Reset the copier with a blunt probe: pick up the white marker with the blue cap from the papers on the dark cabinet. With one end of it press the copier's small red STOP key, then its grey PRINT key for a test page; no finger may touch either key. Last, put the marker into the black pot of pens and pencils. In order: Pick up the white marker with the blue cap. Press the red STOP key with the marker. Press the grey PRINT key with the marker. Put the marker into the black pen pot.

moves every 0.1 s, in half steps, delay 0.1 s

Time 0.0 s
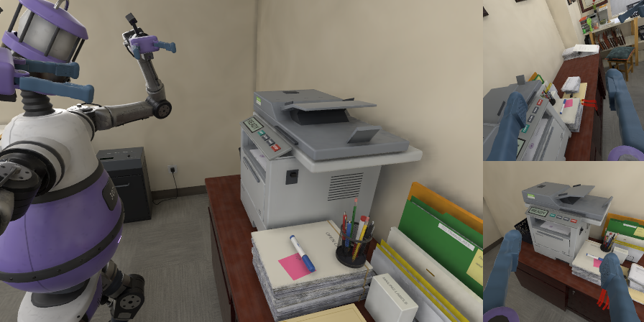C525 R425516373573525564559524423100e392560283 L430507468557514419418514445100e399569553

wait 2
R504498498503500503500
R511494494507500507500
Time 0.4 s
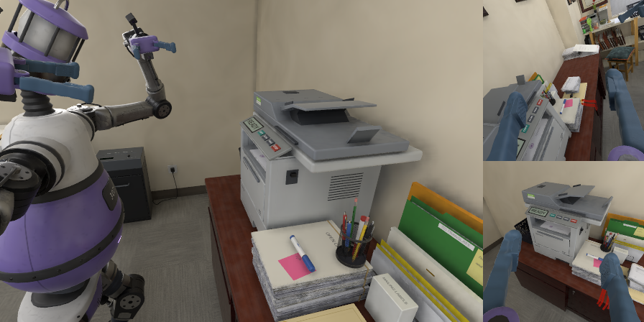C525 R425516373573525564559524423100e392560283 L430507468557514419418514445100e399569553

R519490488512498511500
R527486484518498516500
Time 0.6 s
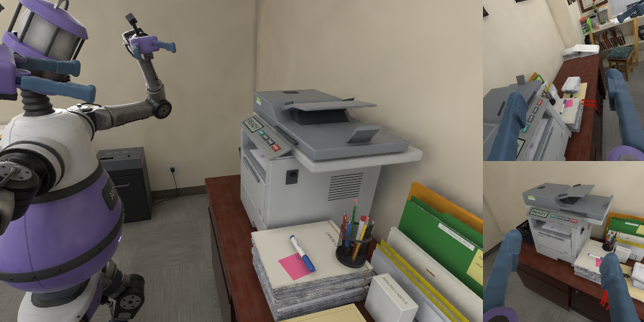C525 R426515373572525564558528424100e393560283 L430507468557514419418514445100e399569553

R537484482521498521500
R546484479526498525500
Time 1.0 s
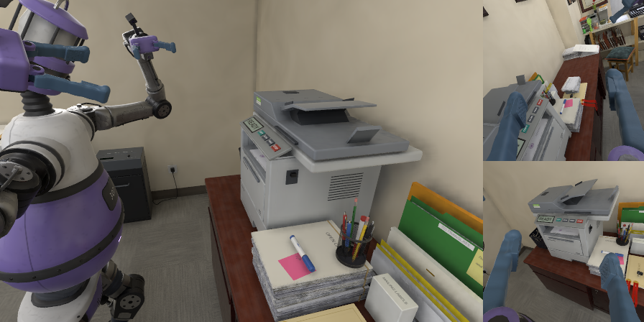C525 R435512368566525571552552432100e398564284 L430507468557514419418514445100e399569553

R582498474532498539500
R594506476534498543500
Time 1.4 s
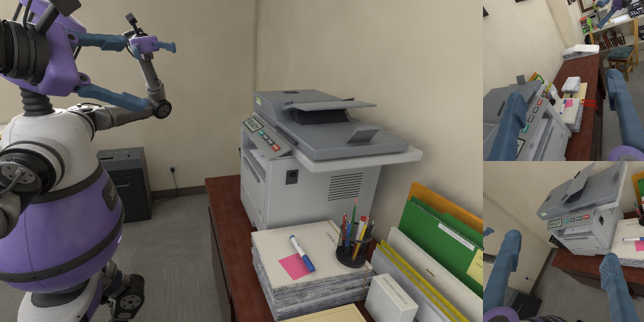C525 R455512363556527578532580450100e401566285 L430507468557514419418514445100e399569553

R623544495530502554500
R628560504527502557500
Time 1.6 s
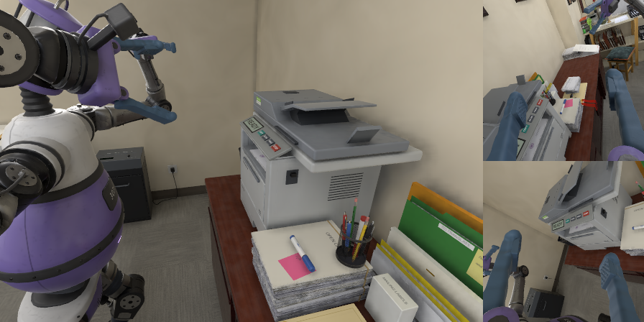C525 R468516362550528582514590460100e397561284 L430507468557514419418514445100e399569553

R631578518522504560500
R632594529518506561500e563414546
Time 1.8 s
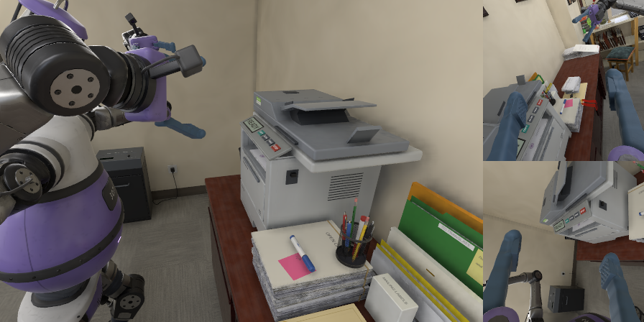C525 R482523362544531584493595468100e394549285 L430507468557514419418514445100e399569553

R627610541513508563500
R620626548509510565500e609450570
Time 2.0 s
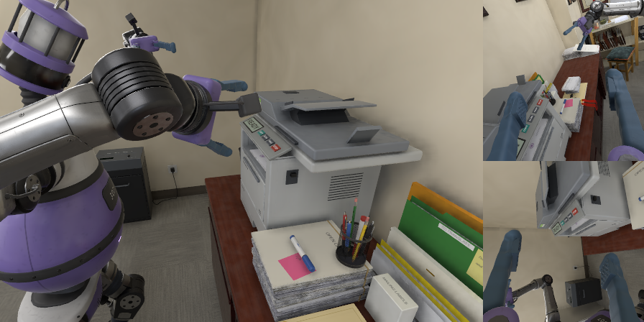C525 R495534365538536585471592474100e400539290 L430507468557514419418514445100e399569553

R606634555502510561500e615476576
R591636554498512557500e609496579
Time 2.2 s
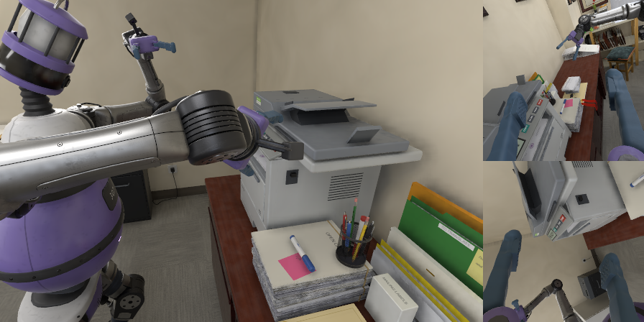C525 R506544369533541585453585477100e412533298 L430507468557514419418514445100e399569553

R577638552492514554500e602508583
R564636549487516550500e592520583
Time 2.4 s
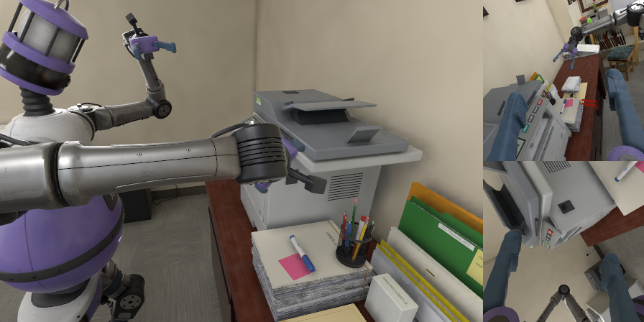C525 R516559375527548583435573479100e424532307 L430507468557514419418514445100e399569553

R555632541483518546500e581530580
R544624532480518541500e569536575
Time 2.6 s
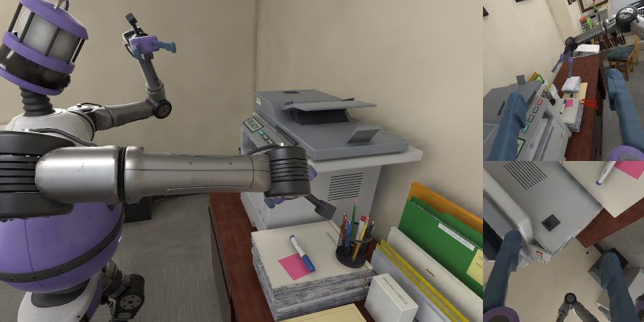C525 R524574380521557579421557480100e435534316 L430507468557514419418514445100e399569553

R535612521476518535500e555538568
R529600510476520530500
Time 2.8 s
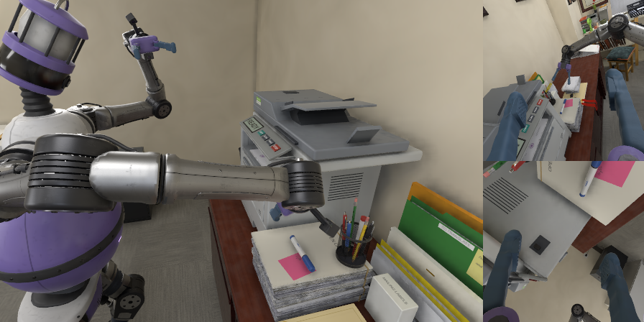C525 R530591384515568572410539482100e443538325 L430507468557514419418514445100e399569553

R525588499475520526500
R522572493474518520500
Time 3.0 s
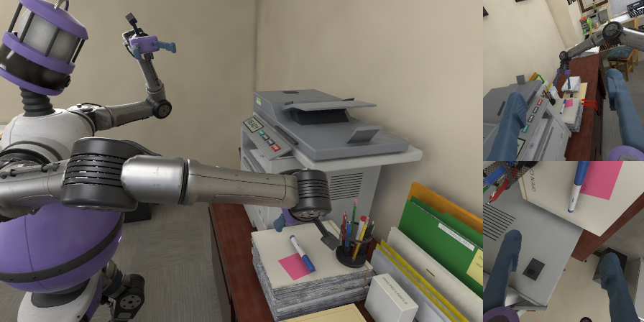C525 R532600384513574566406530485100e448542332 L430507468557514419418514445100e399569553

R519558488475518516500
R516546482478518513500
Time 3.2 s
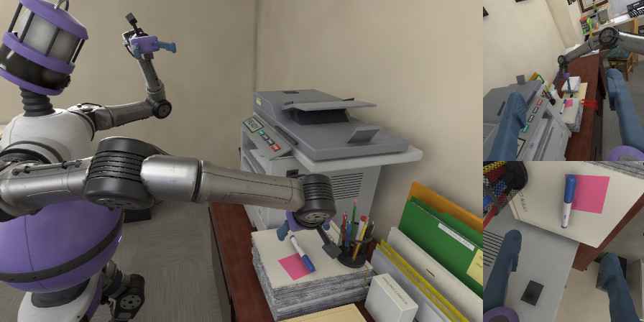C525 R535609383510582556402519490100e452545339 L430507468557514419418514445100e399569553

R516536479481514510500
R519524482484510509500
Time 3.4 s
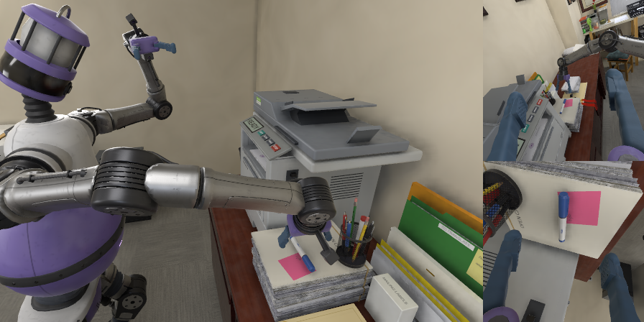C525 R536614381512586550401516495100e452550340 L430507468557514419418514445100e400569552

R516516485486508509500e499504499 Le501500499
R515510489489504509500
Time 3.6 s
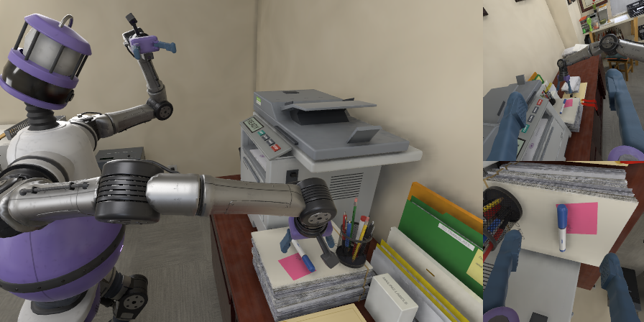C525 R537617379514589543401515501100e452554340 L430507468557514419418514445100e401570551

R512506495493500510500
R510508498496498510500e526598489 Le485492519
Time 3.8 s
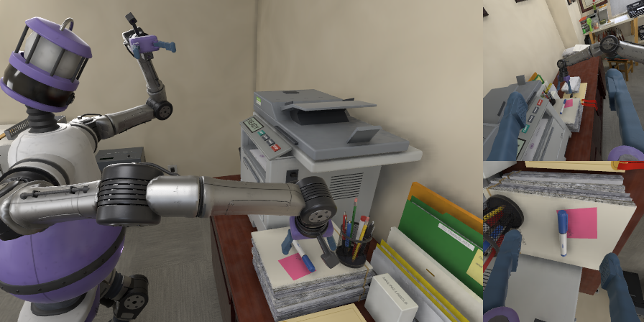C525 R538617377514591540401515502100e452556340 L430507468557514419418514445100e401570550

Re525576487 Le483486525
Re526568489 Le498494514
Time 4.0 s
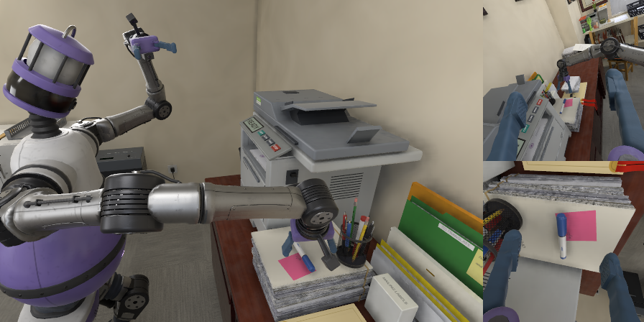C525 R538618377514591540401514503100e452560340 L431507468557514419418514445100e399569551

Re526572489 Le506500508
R510506501e525572487 Le506498508
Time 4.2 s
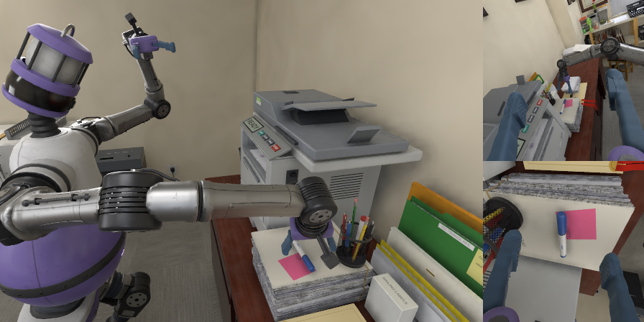C525 R538617377514591540401514503100e452559340 L430507468557514419418514445100e398569552

Re525572487 Le507498507
Re525572487 Le507498507
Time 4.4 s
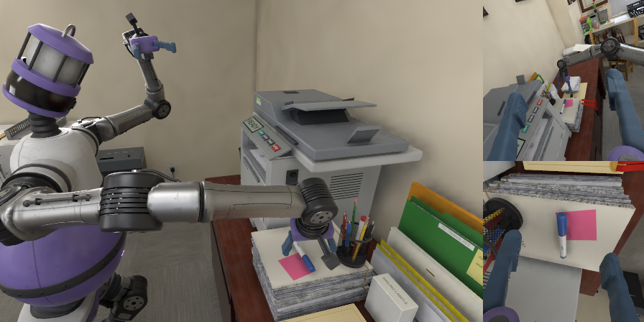C525 R538618377514591540401514503100e452559340 L430507468557514419418514445100e398569552

Le507498507
Le507498507
R500500500500500500500
R500496500 L500496500
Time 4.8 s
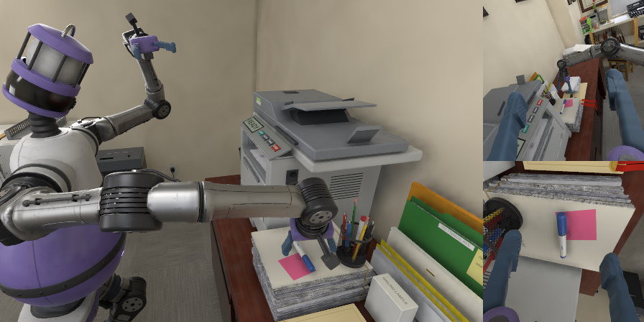C525 R538618377514591540401514503100e452559340 L430507468557514419418514445100e398569552

R500486500e500486500 L500484500e500484500
R500470500e500468500 L500472500e499470501
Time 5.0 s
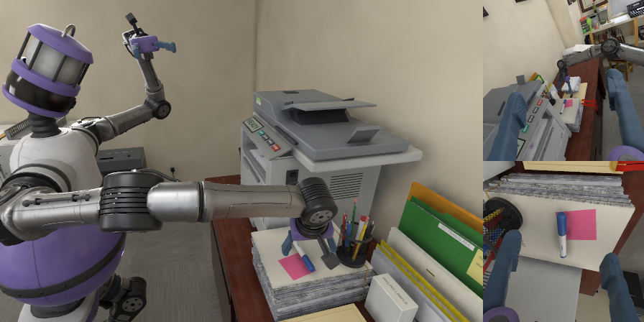C525 R538617377514591540401514503100e452559340 L430506468557514419418514445100e398569552

R500456500e500458500 L499460499e499458501
R500450500e500456500 L497450500e501450499
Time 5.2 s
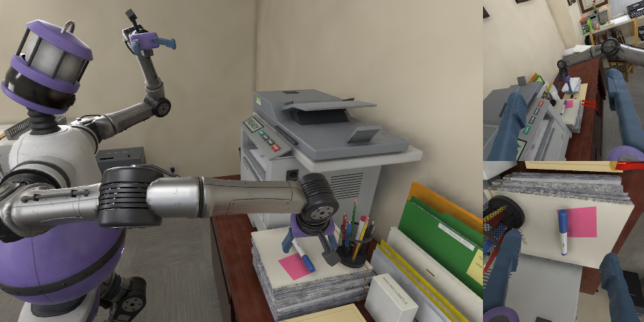C525 R538614377514591540401514503100e452556340 L430503468557514419418514445100e398566552

R500450500e500454500 L500446500e501448496
R500452500e500456500 L500450500e501452499
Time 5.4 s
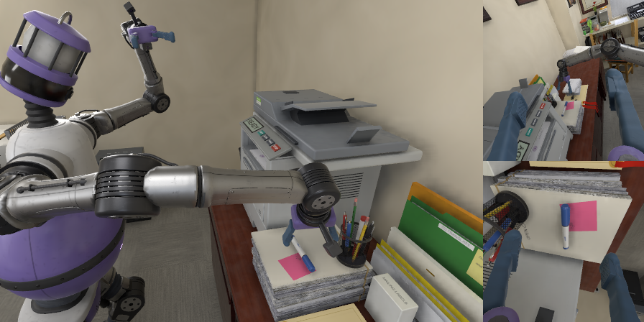C525 R538608377514591540401514503100e452551340 L430498468557514419418514445100e398560552

R500456500e500458500 L500458500e500458500
R500458500e500458500 L500460500e500460500
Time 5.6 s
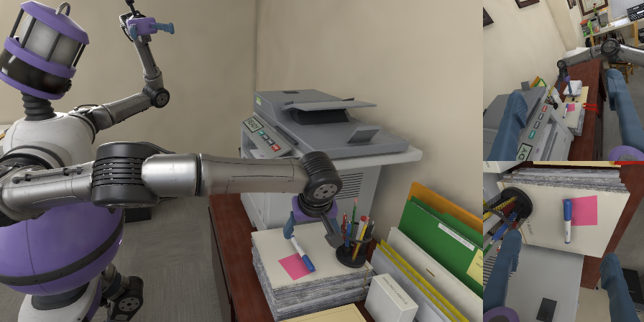C525 R538603377514591540401514503100e452546340 L430492468557514419418514445100e398555551

R500458500e500458500 L501458501e500458500
R500460500e500458500 L500458500e500458500
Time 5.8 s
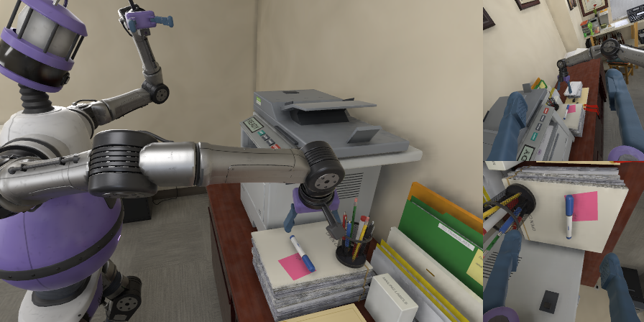C525 R538598377514591540401514503100e452541340 L430487468557514419418514445100e398550551

R500460500e500458500 L500460500e499460501
R500460500e500458500 L500462500e499460501
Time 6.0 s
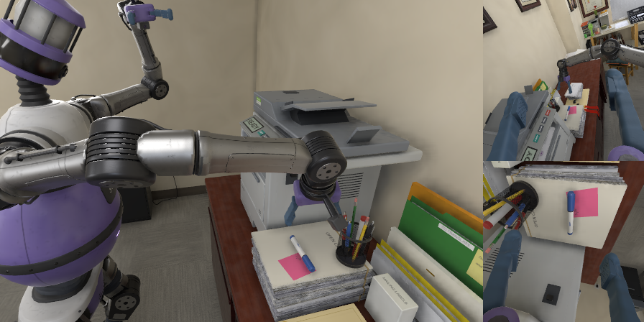C525 R538594377514591540401514503100e452536340 L430482468557514419418514445100e398545551

R500466500e500460500 L500468500e497466503
R500480500e500470500 L500478500e499476504
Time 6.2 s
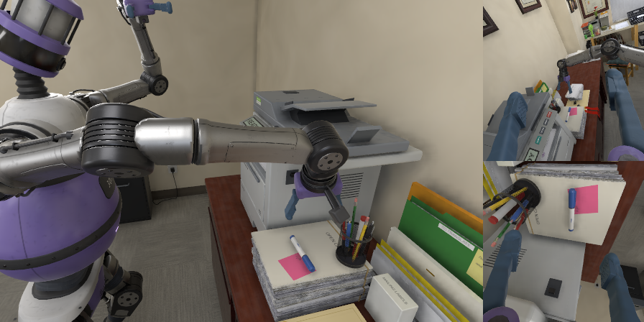C525 R538590377514591540401514503100e452532340 L430479468557514419418514445100e398541551

hold
hold
